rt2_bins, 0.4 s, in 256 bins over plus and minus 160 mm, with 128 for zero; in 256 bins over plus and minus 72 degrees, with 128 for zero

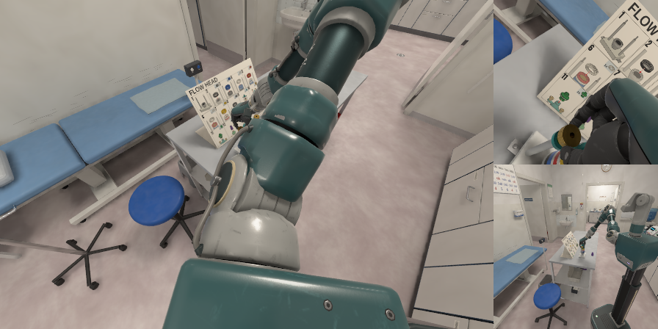R 145 -595 1027, 1 1 -100, 90 -44 0, 11, tips 14 29 124, 16 65 125, 7 45 63, -10 43 56, -22 42 51. Base. Head -83 55. Camera 58 -79 1514, 7 -56 -82, -99 -12 0

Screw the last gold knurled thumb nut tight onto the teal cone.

0 128 128 128 128 128 128 204 128 122 128 127 134 128 128 127 130 128 127 129 128 128 128 128 128 128 128 128
